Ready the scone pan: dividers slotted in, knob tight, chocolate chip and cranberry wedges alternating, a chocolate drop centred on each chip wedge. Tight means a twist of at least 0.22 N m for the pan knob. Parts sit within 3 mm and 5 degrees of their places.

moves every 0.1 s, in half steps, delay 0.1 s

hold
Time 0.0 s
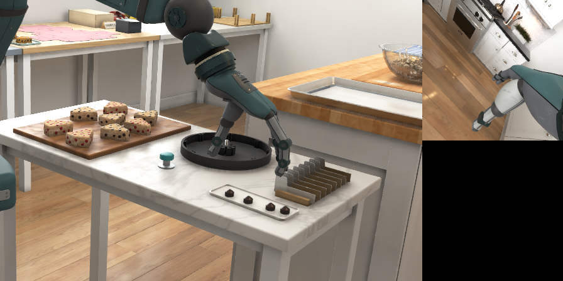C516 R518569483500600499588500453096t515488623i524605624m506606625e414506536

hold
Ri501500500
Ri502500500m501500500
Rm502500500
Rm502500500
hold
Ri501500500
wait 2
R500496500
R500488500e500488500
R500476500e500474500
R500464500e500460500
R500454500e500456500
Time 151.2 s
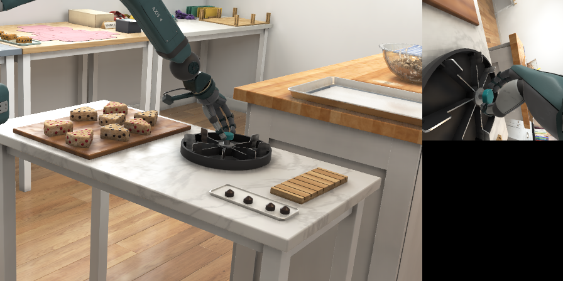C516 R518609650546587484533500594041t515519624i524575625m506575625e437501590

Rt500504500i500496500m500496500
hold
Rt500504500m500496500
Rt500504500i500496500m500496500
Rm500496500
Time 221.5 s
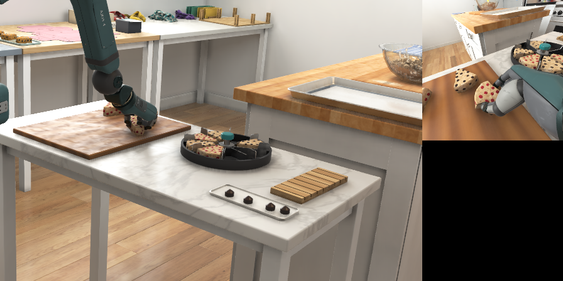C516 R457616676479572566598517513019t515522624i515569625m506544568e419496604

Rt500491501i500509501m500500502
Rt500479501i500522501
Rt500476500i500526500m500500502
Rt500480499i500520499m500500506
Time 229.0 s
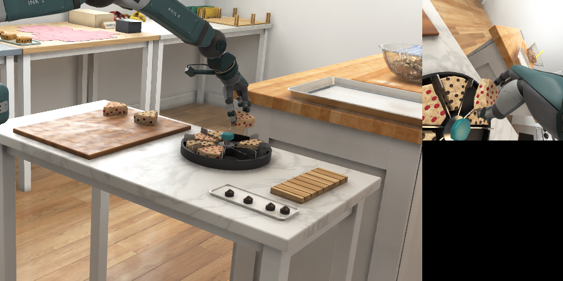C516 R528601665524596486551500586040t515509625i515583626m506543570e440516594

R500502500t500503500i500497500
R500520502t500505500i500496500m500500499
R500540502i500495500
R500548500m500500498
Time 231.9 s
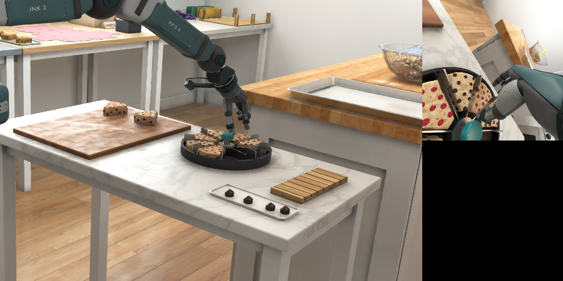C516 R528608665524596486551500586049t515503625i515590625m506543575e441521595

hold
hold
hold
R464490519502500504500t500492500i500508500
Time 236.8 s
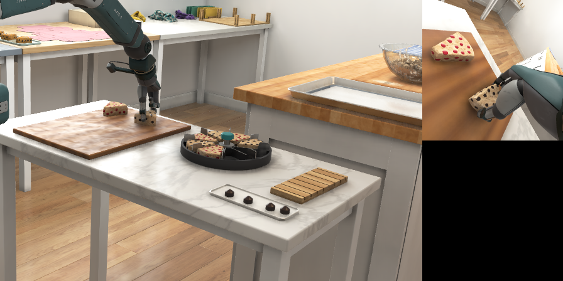C516 R463616703512598485526512596040t515508625i515582625m506544570e416517615

R494500500496462478500t500504500
R494500500498462476500m500500499
R494502498498462474500
R494502498500462472500i500496500
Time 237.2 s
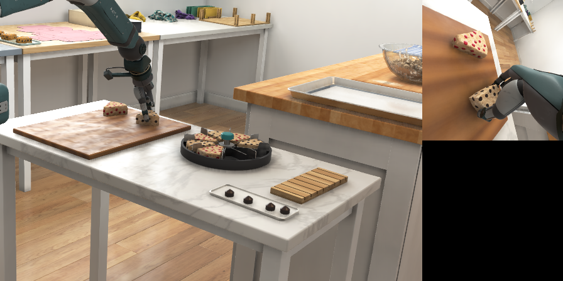C516 R462616703530595488504512599040t515508625i515582625m506544568e415515615

R492502495502460468500
R492502493505460464500t500504500
R494504494509460459500
R494508494514458449500
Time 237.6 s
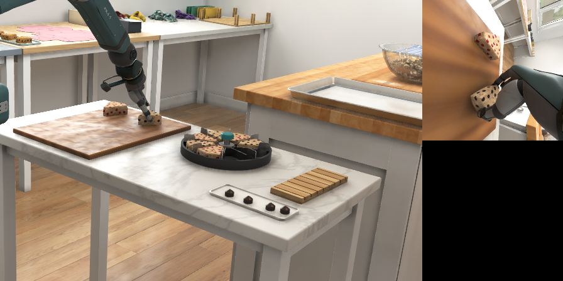C516 R462616703553585501479512597039t515508625i515582625m506544568e413511615

R493510491521456435500i501496500
R493506491520466443500
R496504494512482469500
R500500500505496490500t500504500
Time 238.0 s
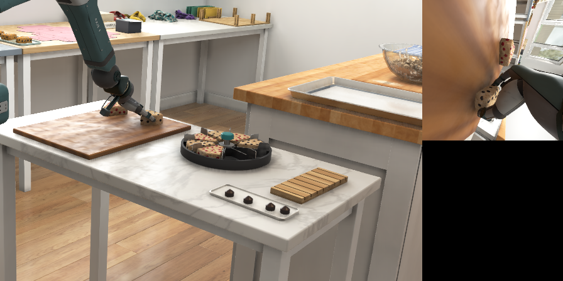C516 R461616703577558527459512590039t515509625i515581625m506544568e411509615

R502500500
Ri500496500
Rt500502500i500497500
Rt500497500i500504500m500500502
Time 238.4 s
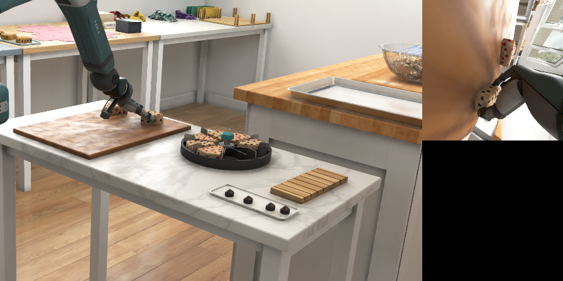C516 R461617703578556528459512590038t516509625i515581626m506544568e411510615

Rt500491500i500511500m500500505
Rt499489500i500514500m500500506
Rt499490500i500511500
Rt500495500
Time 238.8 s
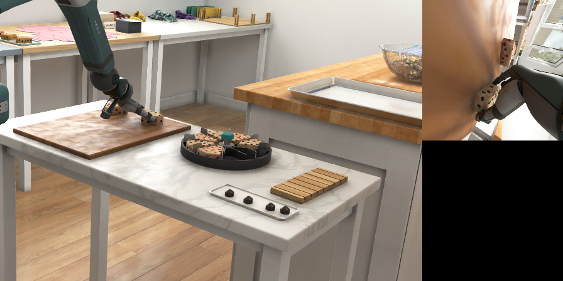C516 R462617703578556528459512590054t515500625i515594626m506543573e411510615

Ri500501500
Rt500501500
hold
R500498500
hold
R500498500
R500492500
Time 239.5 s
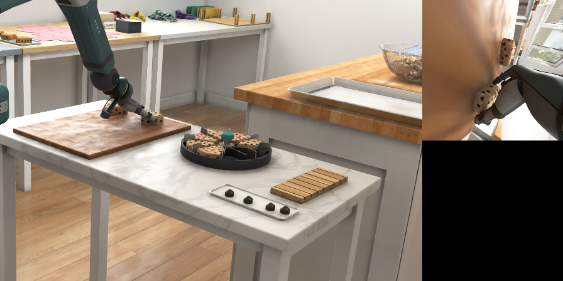C516 R461616703578556528459512590057t515498625i515597626m506544574e411510615

R500476500
R502468500503508512500
R504474500511526537500
R508484501520542558500
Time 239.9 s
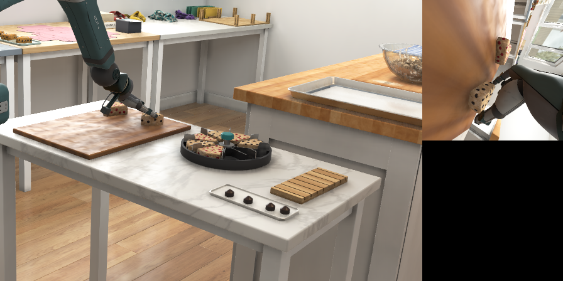C516 R461613703577558527460510591057t515498625i515597626m506544574e411507614

R508488503523548564500
R508488501523550564500
R508488499523552564500
R510488499525554562500
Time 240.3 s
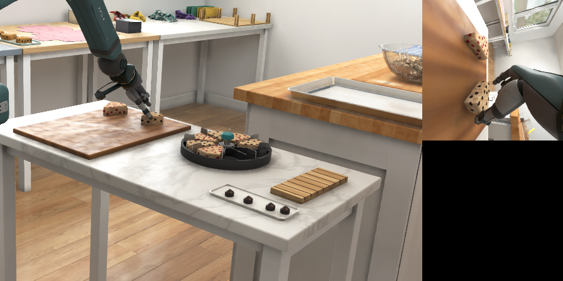C516 R462611702553583517492485599057t515498625i515597626m506544574e412504612

R510490499525554562500
R510492497523554560500
R510494495523556560500
R510496495523556560500
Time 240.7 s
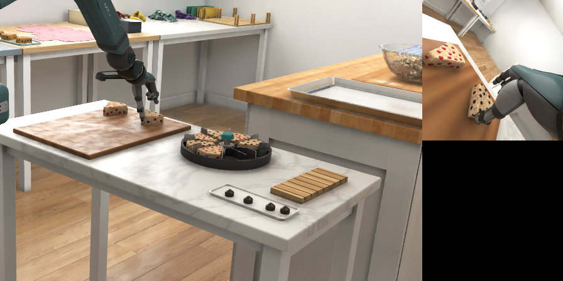C516 R463609702519596519538475589057t515498625i515597626m506544574e414503611

R508496495524558558500
R509496493524558558500
R509496491524558556500
R507498492521548546500
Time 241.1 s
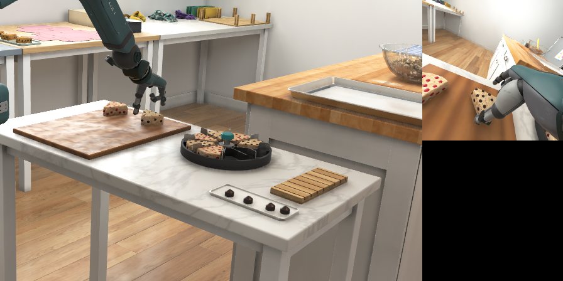C516 R463608701489594534578487561057t515498625i515597626m506544574e416503609

R502498496512528525500
hold
hold
hold
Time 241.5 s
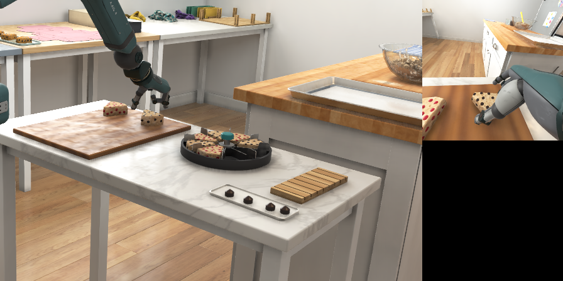C516 R464608701479586546591500541057t515498625i515597626m506544574e417502609

R502518500504504502500
R502534500508506503500
R500542498506504502500
R500536500
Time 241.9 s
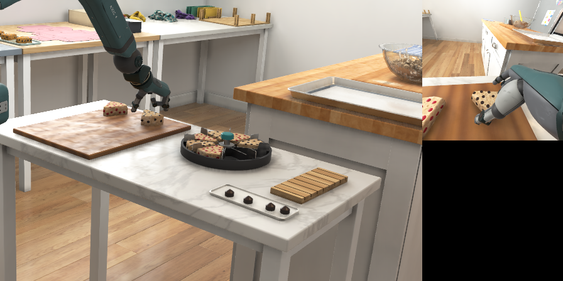C516 R464611701479585549592500539057t515498625i515597626m506544574e418505609

R500522500
R500508500
hold
hold
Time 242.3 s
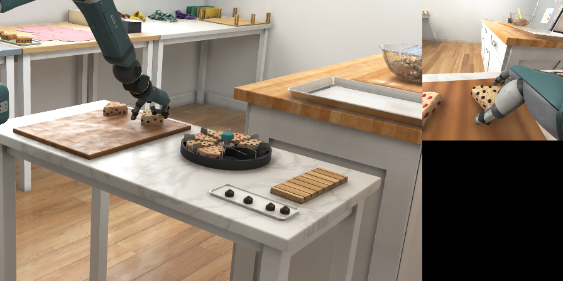C516 R464616701479584550592500539057t515498625i515597626m506544574e418508611

Rt500504500i500496500
Rt500511500i500489500
Ri500489500
Rt500510500i500490500
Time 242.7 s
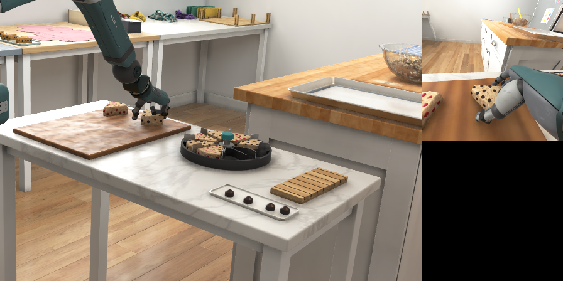C516 R464616701479584550592500539048t515504625i515589626m506544574e418508611

Rt500510500i500490500
Rt500510500i500490500
Rt500509500i500489500
Rt500509500
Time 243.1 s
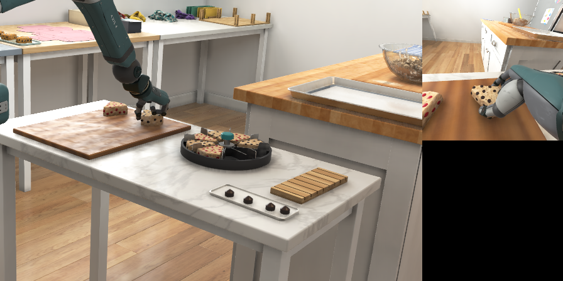C516 R464616701479584550592500539031t515515625i515578626m506544574e418508611

Rt500509500i500494500
Rt500500499i500495499
R500500500498498500500t500503499i500491499m500500498
R500498502486488493500t500503499m500500497
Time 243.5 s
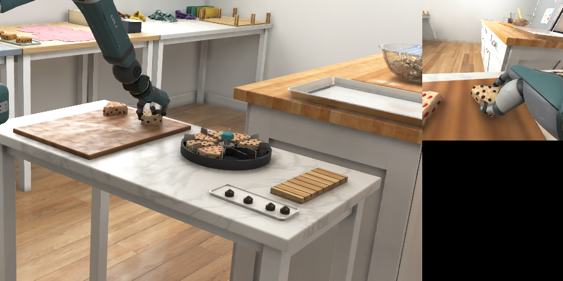C516 R464616701479585549592500539025t515518625i515573626m506543574e418508611

R500496506473472486500m500500497
R499494508467464481500m500500497
R499496508467462479500t501505500i501495499m500500497
R498498506471462480500i501495499
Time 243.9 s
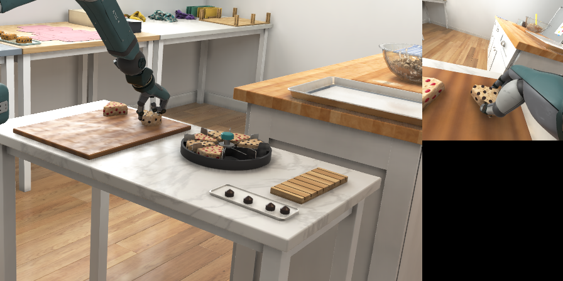C516 R464616701481594529583500556022t515519624i515569626m506544570e418508611

R498496504477464480500
R498488504487476487500t500505499i500495499
R500478500
R507456492498500500500i500495499
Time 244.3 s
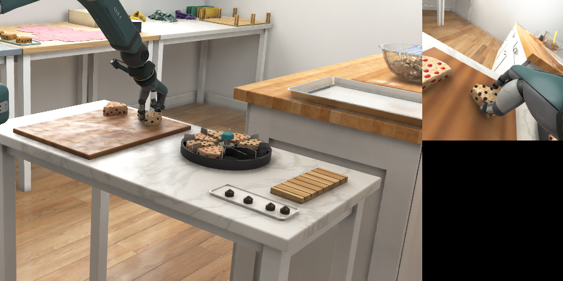C516 R464614702487598513570500572020t516521625i515568625m506543569e417510612

R517438481500504500500
R535440461500508500500
R551456442500512500500
R566474423500516500500
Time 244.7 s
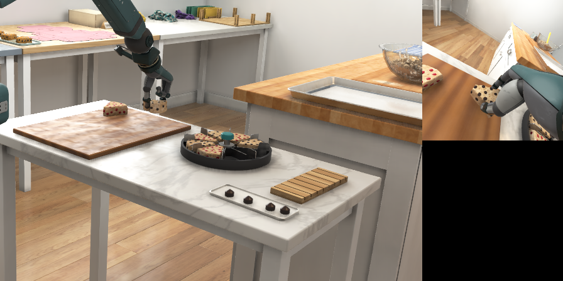C516 R470603694488598513573500568019t515521624i515568625m507543569e419499606

R577486410500520500500
R584492404500522500500
R584492402500522502500
R586492402500522500500
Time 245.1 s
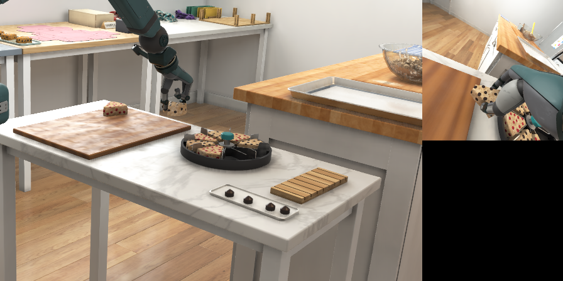C516 R484601678489598515581500559019t515521624i515567625m507543569e423495600

R586492402498520500500
R586492402498520500500
R586492400500522500500
R584494400500522500500
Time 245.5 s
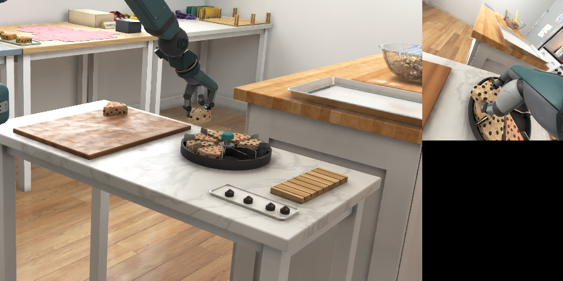C516 R501599659492598516589500546019t515521624i515567625m507543569e430491591

R584494402500522500500
R579498408500520500500
R573504415500518500500
R557520432500514500500
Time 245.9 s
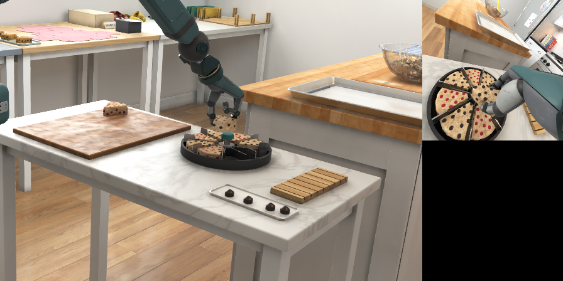C516 R517599640494598518595500532019t515521624i515567625m507543569e436491582

R542530451500510500500
R522526472
hold
R502500496
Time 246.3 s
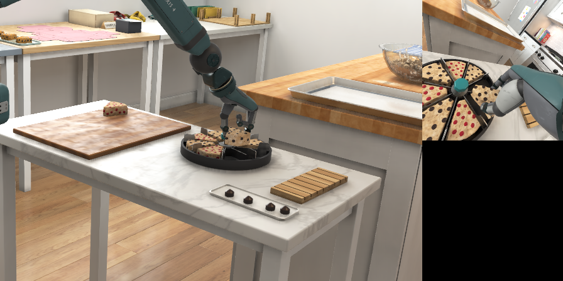C516 R524604631495598518597500526019t515521624i515567625m507543569e441495578

hold
R502498500500500500500
R500498500
hold
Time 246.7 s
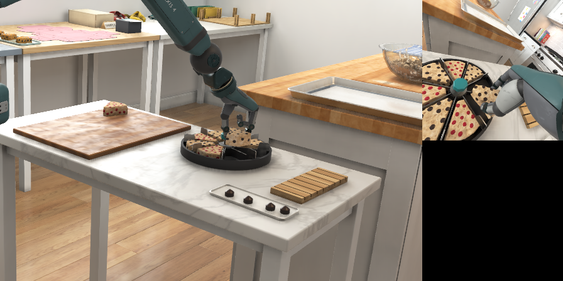C516 R525603631495598518597500526019t515521624i515567625m507543569e441495578

hold
R500498500
hold
hold
hold
